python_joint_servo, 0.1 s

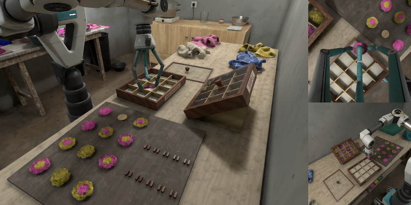R joints 115 6 -104 99 -86 88 73, 462 72 100, 22 -21 -95, -94 -32 -15, 54, tips 0 -33 200, 32 18 200, 27 -15 166. Torso joints 268. Base. Camera 879 -474 472, -48 68 -56, 82 57 -1
arm.servo_j([2.004, 0.097, -1.816, 1.727, -1.506, 1.540, 1.276])
arm.gripper.move(0.054)
arm.move_thumb(0.000, -0.033, 0.200)
arm.move_index(0.032, 0.018, 0.200)
arm.move_middle(0.027, -0.015, 0.166)
torso.move(0.268)
base.move(0.000, 0.000, 0.000)

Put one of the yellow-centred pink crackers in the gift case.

arm.servo_j([2.010, -0.033, -1.845, 1.655, -1.545, 1.572, 1.337])
arm.gripper.move(0.039)
arm.move_thumb(0.000, -0.028, 0.199)
arm.move_index(0.026, 0.011, 0.199)
arm.move_middle(0.027, -0.016, 0.166)
